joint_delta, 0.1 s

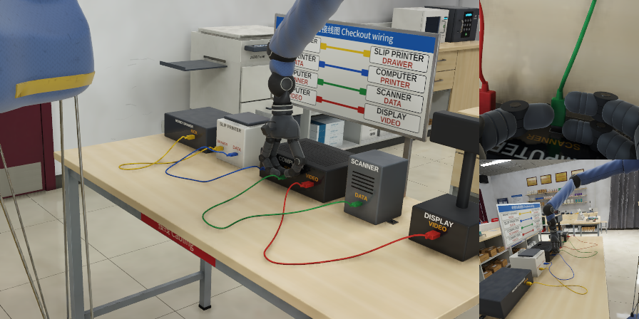R joints 85 27 -119 86 -68 -4 65, 765 -212 847, -6 -16 -99, 8 98 -16, 8, tips 0 -17 159, 15 14 160, -15 14 160. Torso joints 889. Base. Camera -563 -1203 1426, 72 63 -31, 67 -74 4

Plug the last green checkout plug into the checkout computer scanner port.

R499499502492501506497492t500513490i500490495m500492496 B500500500
